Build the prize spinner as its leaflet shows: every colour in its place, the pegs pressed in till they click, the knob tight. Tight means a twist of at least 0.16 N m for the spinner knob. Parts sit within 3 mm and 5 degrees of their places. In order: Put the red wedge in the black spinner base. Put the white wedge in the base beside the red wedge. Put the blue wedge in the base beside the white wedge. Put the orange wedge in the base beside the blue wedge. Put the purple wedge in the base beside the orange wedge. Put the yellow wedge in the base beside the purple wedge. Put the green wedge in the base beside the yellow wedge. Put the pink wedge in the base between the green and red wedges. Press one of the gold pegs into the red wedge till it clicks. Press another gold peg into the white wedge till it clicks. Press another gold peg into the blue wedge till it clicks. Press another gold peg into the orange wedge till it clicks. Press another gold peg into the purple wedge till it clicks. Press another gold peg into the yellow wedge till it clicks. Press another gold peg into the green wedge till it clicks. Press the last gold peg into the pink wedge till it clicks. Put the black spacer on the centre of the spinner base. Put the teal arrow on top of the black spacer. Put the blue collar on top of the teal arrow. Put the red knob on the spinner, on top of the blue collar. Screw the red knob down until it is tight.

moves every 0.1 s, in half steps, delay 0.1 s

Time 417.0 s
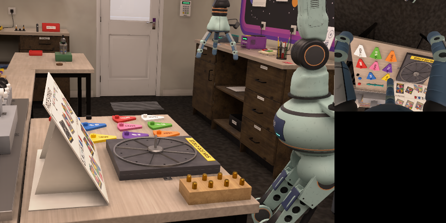C515 R554542661500600500497500400142t500418647i571541647m429541647e633444662

hold
R500510512500504500500
R497526531500510500500
R496540558500526500500
R494546584500546500500t500501500i499500500m501500500
R494546600500556500500t500512500i490494500m510494500
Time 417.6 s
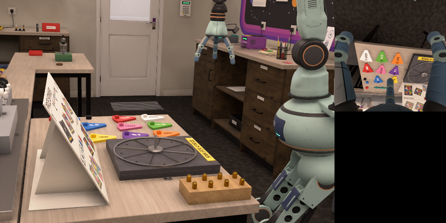C515 R553548670500600500483500401142t500418647i571541647m429541647e630445662

R494546602500558500500
R495544585503548501500t500510499i491495499m509495499
R497540559503528501500t500507499i491495499m509495499
R497526531503512501500t500506500i490494500m510495500
R498512513t500505500i490494500m510494500
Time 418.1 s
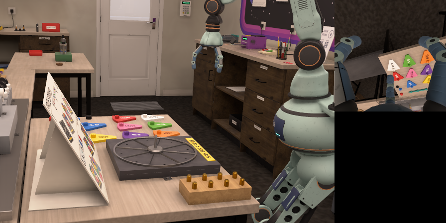C515 R552560692500600500446499416114t500434646i556532646m444532646e619447667

Rt500506500i489494500m511494500
R500500500500500500500t500507500i490494500m510494500
Rt500508500i490494500m510494500
Rt500509500i490494500m510494500
Rt500509500i490494500m510494500
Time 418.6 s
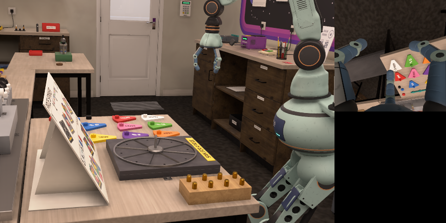C515 R551560692500600500445500416083t500444647i540523647m460523647e618448668

Rt500509500i490494500m510494500 B503500504
Rt500511500i490494500m510494500 B509500515
Rt500512500i489494500m511494500 B517501528
Rt500512500i489494500m511494500 B525502541
Rt500512500i495497500m505497500 B532503552
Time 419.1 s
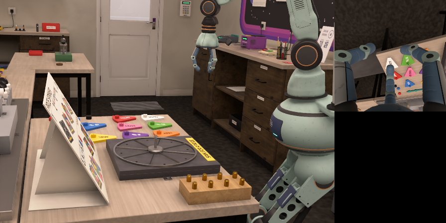C515 R545560687499600500450500413049t500461647i525514647m475515647e614448666

Rt500512500i496498500m504497500 B537503561
R499500498t500509500m502499500 B541504569
Rt500510496i483490493m517490493 B544504573
Rt500504500i499499500m501499500 B546505576
Rt500512496i486492493m514492493 B545505575
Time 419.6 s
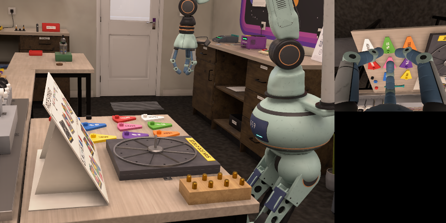C515 R520560660499600500473500404018t500478645i513507644m487507644e593448658

Rt500499502i507504503m493504503 B544504573
B540503567
B535503559
B530503550
B524502539
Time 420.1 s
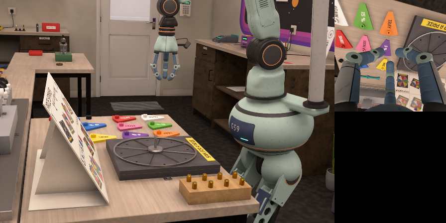C515 R502560627500600500498500400026t500478647i518510647m482510647e573448643

B516501526
B507500513
hold
hold
hold
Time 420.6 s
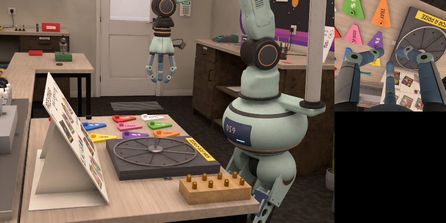C515 R500560618500600500505500400028t500478647i519511647m481511647e568448637

hold
hold
hold
R490518515500504500500
R477538532500508500500
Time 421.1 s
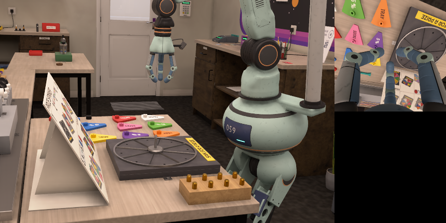C515 R499561618499600500504500400028t500478647i519511647m481511647e568448637

R459554553500522500500
R449562568500538500500
R443560578500550500500
R439552583501558502500
R436546587501562502500
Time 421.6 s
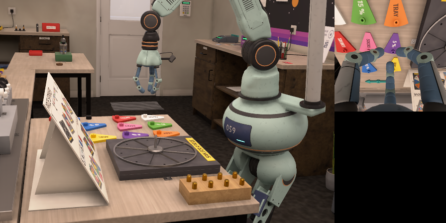C515 R487575635500600499473499404028t500478647i519511647m481511647e553454638

R438542586501562502500
R438540586501564502500
R435540585501564502500
R435544585500562500500
R437550584502560499500
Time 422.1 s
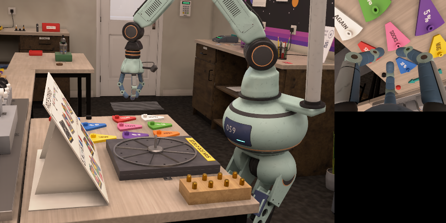C515 R469587658500600499424499435028t500478647i519511647m481511647e535465647

R441558579503552501500
R448562571501542502500
R460556555501528502500
R472542536501512502500
R485522518501504502500
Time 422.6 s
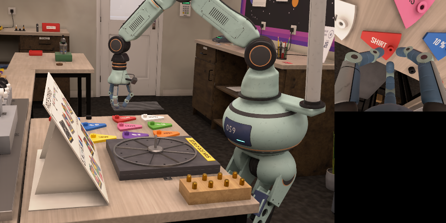C515 R456602677500600499405500469028t500478647i519511647m481511647e519481658

hold
hold
hold
hold
R501516497
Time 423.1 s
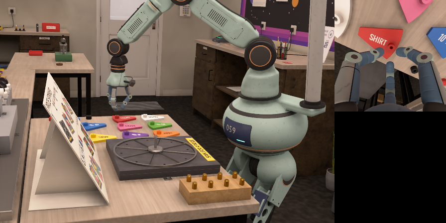C515 R455603678500600500405500470028t500478647i519511647m481511647e517484659

R500532496
R500538496
R500534496t500505500i495497500m505497500
R501524497
R500514500t500505500i495497500m505497500
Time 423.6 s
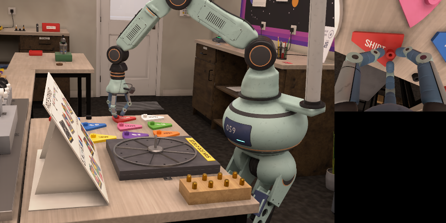C515 R455611677500600500405500470023t500480647i517510647m483510647e515488659

R500508500t500503500
Rt500504498i495497497m505497497
Rt500507497i491495495m509495495
Rt500508496i489494494m511494494
hold
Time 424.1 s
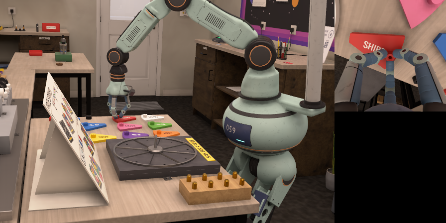C515 R455613677500600500405500470013t500485646i513507646m487507646e514489660

hold
R502474496500492500500
R507450489500480500500
R526442465500456500500
R542450440500432500500
R552464422500422500500
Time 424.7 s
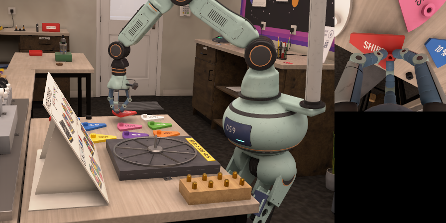C515 R457605674500600500411499454013t500486646i512507646m487507646e518483657

R559478414500422500500
R562486410500422500500
R563490409500424500500
R565492408499428498500
R564494406501428497500
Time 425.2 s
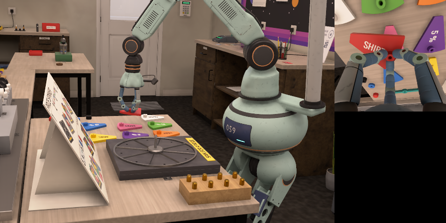C515 R473599651499600500465500406013t500486646i512507646m487507646e529470644

R564494406500428500500
R567496403499430498500
R566496405499432498500
R566498405499430498500
R565498404500428500500
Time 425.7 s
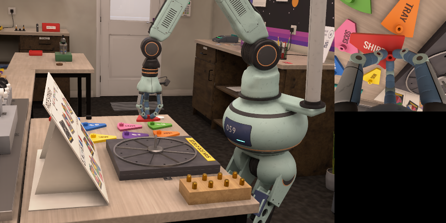C515 R491597625499600500530501405013t500486646i512507646m487507646e539463632

R566500405500430500500
R564500406499430498500
R563500409499428498500
R562502407499426498500
R562502407499424498500
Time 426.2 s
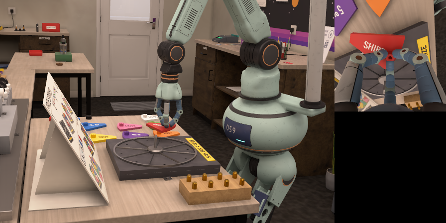C515 R509597599499600501584501445013t500486646i512507646m487507646e548460620

R559504414499420498500
R553508424497422499500
R538514446497438499500
R521518468499456498500
R507512484499478498500i490496496m510494495
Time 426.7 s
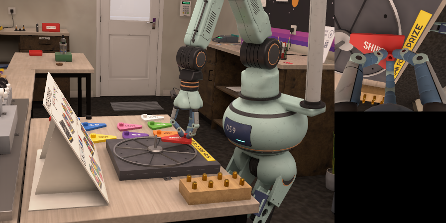C515 R523599578499600500599501511013t500486646i512506646m487507646e553462610

hold
R500500500498500501500
hold
R500500500500500500500
hold
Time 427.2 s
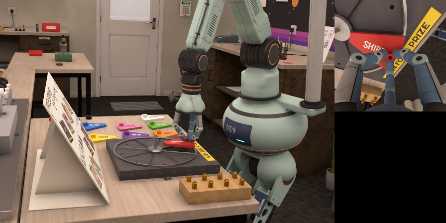C515 R524601576499600500598501521013t500486646i512507646m487507646e553463608

hold
R501506497
R502514495500498500500
R501520497
R500522500t500505498i493496496m508496496
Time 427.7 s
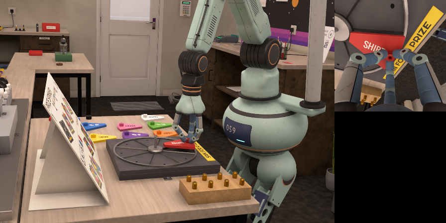C515 R525602575500600500598500522013t500485646i512507646m487507646e552464607

R498516501t500502499i498499499m503499499
Rt500499500i501501500m499501500
R500502500t500497500i503502500m497502500
Rt500495500i504503500m496502500
Rt500494500i506504500m495503500
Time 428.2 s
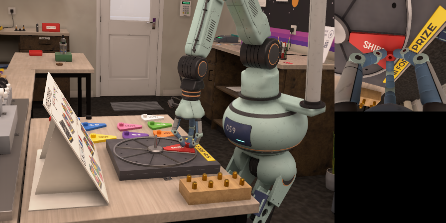C515 R524606575500600500598500522016t500484646i514508646m485508646e551466605

Rt500497500
Rt500498500i503501500m498502500
hold
R500496500
R497476506500502500500
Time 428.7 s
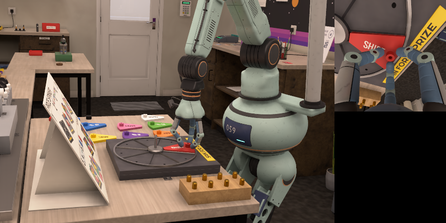C515 R524606575500600500598500522028t500478646i519511646m481511646e551466605

R493454520500508500500
R480450555500522500500
R468458589500534500500
R460472612500540500500
R458482620502544499500
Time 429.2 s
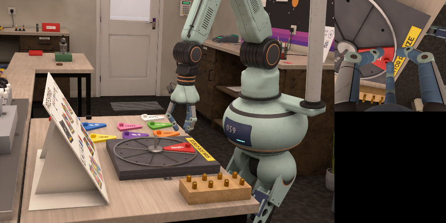C515 R519595590499600499600501503028t500478646i519511646m481511646e554459616

R456490621502546499500
R454494622503548501500
R457500623503546501500
R455502624501548502500
R454506622501548502500
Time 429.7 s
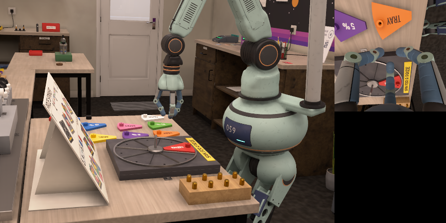C515 R508593623500600499592500461028t500478646i519511646m481511646e551456631

R454508622502548499500
R456512621502548499500
R457514623503548501500
R457518623503548501500
R454522622503548501500
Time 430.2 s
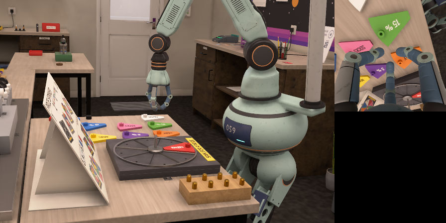C515 R496596655500600499566499425028t500478646i519511646m481511646e542459645

R455528620502544499500
R458532613502536499500
R467530592503524501500
R476524567503512501500
R487514535
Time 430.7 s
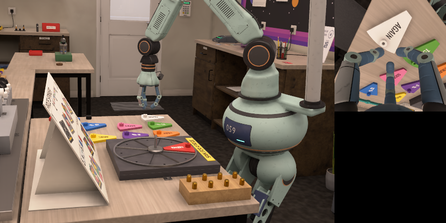C515 R486603684500600499539499408028t500478646i519511646m481511646e531469661

hold
R500500500501500502500
hold
hold
R498516501
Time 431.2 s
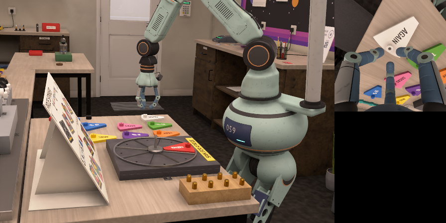C515 R485604687500600500539500408028t500478646i519511646m481511646e529471663

R498532501
R498538501
R498532501t500504500i496498500m504498500
R500524500
R500516500t500504500i496498500m504498500
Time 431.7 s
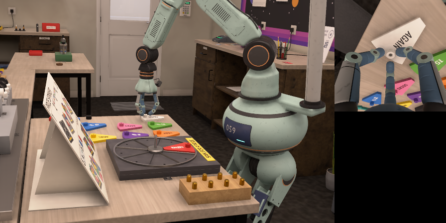C515 R484611687500600500539500408024t500480646i518510646m483510646e525475665

Rt500504500i496498500m504498500
Ri496498500m504498500
Ri499500500m501499500
Rt500501499i496498498m504498498
Rt500504497i492496495m508496495
Rt500504498i493496496m507496496
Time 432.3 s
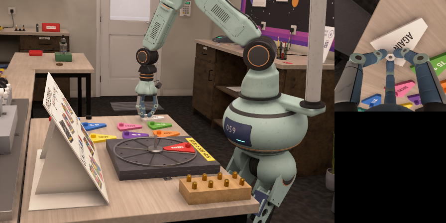C515 R484613687499600500539500408016t500484646i514508647m486508647e524477665

R501496497500502500500
R503472489500508500500
R506448478500516500500
R514442444500538500500t500504498
R527450409499562498500t500505498i493497497m507497497
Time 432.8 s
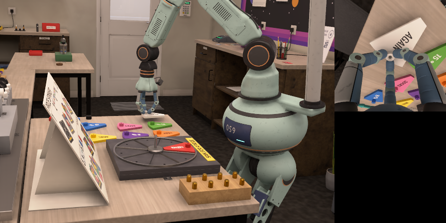C515 R485607685499600500533500405013t500485645i513507646m487507646e528472663

R530464391499574498500i492496496m508496496
R534478385500578500500t500506497i491496495
R534488385500580500500
R534490385499580498500
R533494383497580499500t500505498
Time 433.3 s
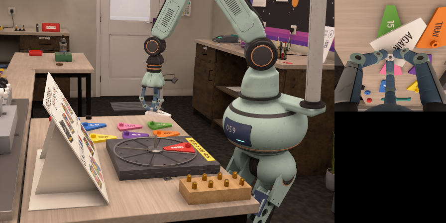C515 R492599660499600501475500403013t500486645i513507646m488507645e538462646

R533498383497580499500
R533500383497580499500
R534500385497578499500
R533502383497580499500
R532504381499580498500
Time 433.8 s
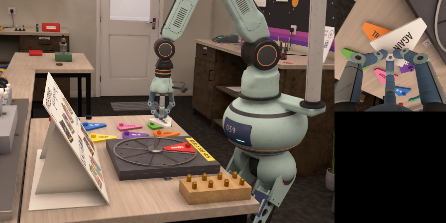C515 R502598625499600500412500452013t500485645i513507645m488507645e544459632

R531506384500580500500
R531508388498578501500
R526512412497562499500
R517514440497542499500
R507508468497522499500
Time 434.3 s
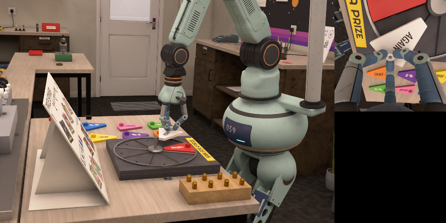C515 R510599596499600501402499520013t500485645i513507645m488507645e547462618

hold
hold
hold
hold
R500508500
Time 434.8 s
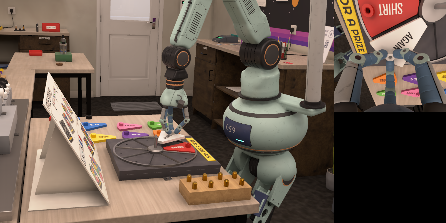C515 R511600592500600500404500529013t500485645i513507645m488507645e547463616

R500516500
R500522500
R499522498t500504498i494496497m506497497
R499516498t500501499i498499499m502499499
R500508500t500499500i501501500m499501500
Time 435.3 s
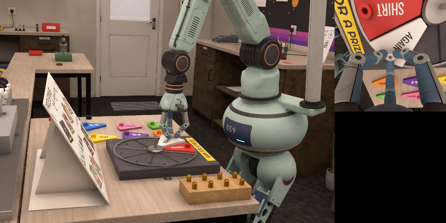C515 R511605592500600500404500529013t500485645i513507645m488507645e544465614

Rt500497500i503502500m497502500
R500500500t500496500i503502500m497502500
hold
Ri502502500m497502500
Rt500498501i502502501m497502501
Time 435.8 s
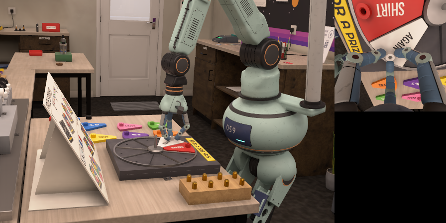C515 R511606592500600500404500529021t500481645i516509646m484509646e544466614

Rt500498501
R498496501t500498501i502501501
R493480504
R484464509500498500500
R455462530500492500500
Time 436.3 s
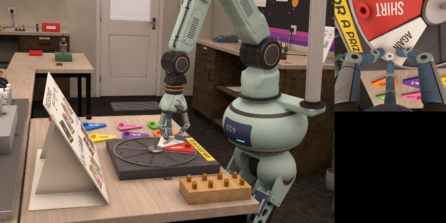C515 R511604592500600500404500529027t500479646i518511647m482511647e545465615

R425470549500486500500
R404480561500482500500
R397490565502482499500
R393496567503482501500
R396498568501480502500
